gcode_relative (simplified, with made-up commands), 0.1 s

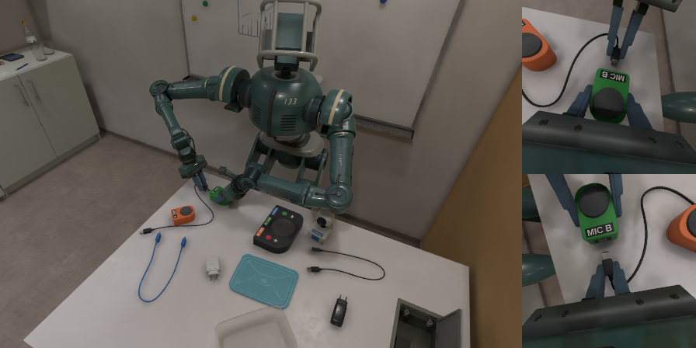R 316 -213 27, 5 42 -91, 100 -9 1, 15. L 325 -116 29, -7 -66 -75, -99 10 0, 56. Base. Camera 1086 403 907, -70 -32 -64, -44 90 3

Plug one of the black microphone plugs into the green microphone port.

T1 G91 G1 X0.0 Y0.0 Z0.0 A0.0 B0.0 C0.0 S0.0
T2 G91 G1 X-0.1 Y-0.4 Z-0.8 A0.0 B0.0 C0.0 S46.3
